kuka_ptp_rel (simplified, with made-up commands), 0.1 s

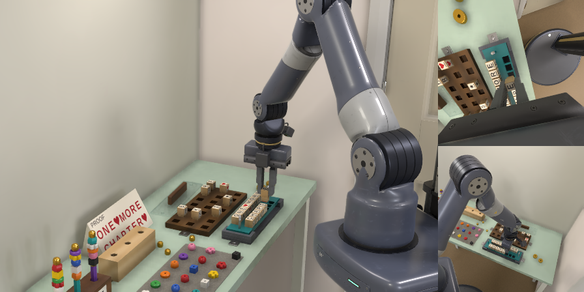R joints 84 44 99 0 37 -126, 105 -407 81, 0 0 -100, -67 75 0, 19. Torso joints 532. Base. Camera 940 1095 836, -40 -85 -35, -91 42 2

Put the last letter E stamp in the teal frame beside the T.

PTP_REL {A1 0.02, A2 1.16, A3 -0.11, A4 0.00, A5 -1.04, A6 -0.03}
GRIP(0.0)
